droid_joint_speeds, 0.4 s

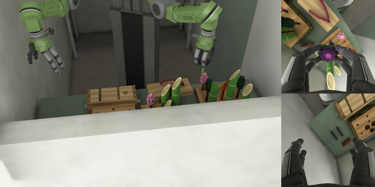R joints -5 6 72 36 118 150 41, 564 -153 304, 0 0 -100, 14 99 0, 126, tips 18 -74 147, 18 74 147, -18 74 147, -18 -74 147. L joints 57 -34 82 68 65 -154 -7, 268 490 256, 0 1 -100, -96 27 0, 32, tips 19 24 146, 18 -24 146, -18 -25 146, -18 24 146. Torso joints 808. Base. Camera 1433 644 1188, -66 -27 -70, -35 94 -3

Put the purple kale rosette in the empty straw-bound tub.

[0.00, -0.01, 0.01, 0.00, 0.00, 0.00, 0.00, 0.00, 0.000, 0.000, 0.000, 0.000, 0.000, 0.000, 0.000, 0.000, 0.000, 0.000, 0.000, 0.000, -0.66, -0.09, 0.35, -0.26, -0.03, 0.03, 0.46, 0.86, 0.000, 0.000, 0.000, 0.000, 0.000, 0.000, 0.000, 0.000, 0.000, 0.000, 0.000, 0.000, 0.000, 0.000, 0.000, 0.000]
